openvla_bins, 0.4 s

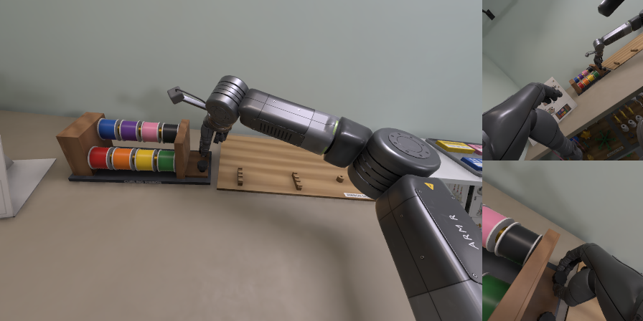R -106 -33 587, -31 77 55, -6 -60 80, 20, tips 15 30 124, 23 65 125, 6 64 124, -10 40 64, -21 39 57. L -334 159 -106, -9 40 91, -9 91 -41, 96, tips 15 12 123, 21 -106 124, 4 -106 125, -13 -107 122, -28 -104 102. Base. Head -24 20. Camera 1174, 13 -80 -59

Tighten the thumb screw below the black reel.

127 128 128 121 173 160 9 128 130 127 128 125 128 128 126 127 128 128 125 129 129 126 128 128 128 128 128 128 255 128 128 128 128 128 128 128 128 128 128 128 128 128 128 128 128 128 128 128 128
